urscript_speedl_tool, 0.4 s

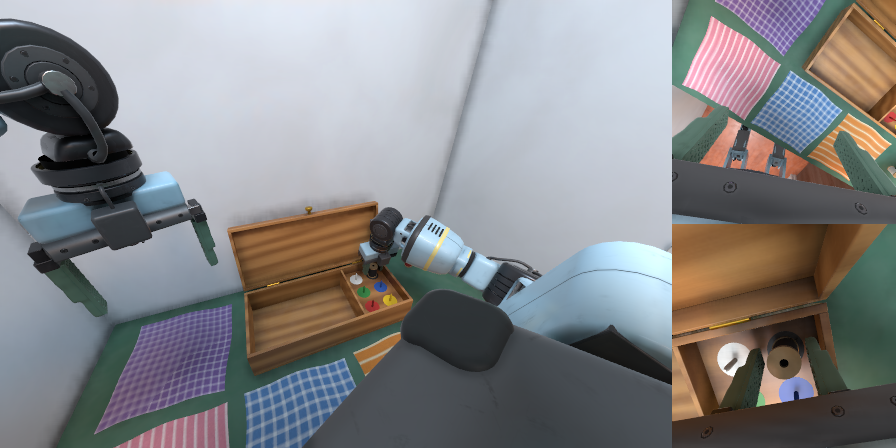R 122 532 544, -6 98 19, 94 -1 35, 44. L -224 211 202, 0 100 0, 74 0 67, 110. Base. Head -42 33. Camera 617, 0 55 84, 100 0 0

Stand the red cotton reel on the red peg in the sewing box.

speedl(in_tool([0.041, 0.063, -0.109, -0.02, 0.00, 0.09]), a=5) # right
rq_move(154) # right
speedl(in_tool([0.000, 0.000, 0.000, 0.00, 0.00, 0.00]), a=5) # left
rq_move(0) # left
set_base([0.000, 0.000, 0.000])
set_head([0.00, 0.00])
